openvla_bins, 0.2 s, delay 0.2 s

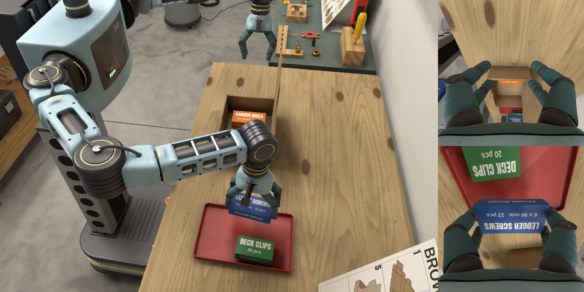R 85 142 878, 3 69 73, -95 -21 23, 101, tips 19 -57 132, 19 60 132, -19 60 132, -19 -57 132. L 127 -309 1186, -2 82 57, 99 10 -11, 63, tips 19 40 131, 19 -40 131, -19 -40 131, -19 40 131. Base. Camera 1675, -2 -69 -73

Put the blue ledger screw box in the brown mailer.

125 100 150 127 124 124 197 128 128 128 128 128 128 128 128 128 128 128 128 128 128 128 128 128 128 145 128 128 128 128 128 128 128 128 128 128 128 128 128 128 128
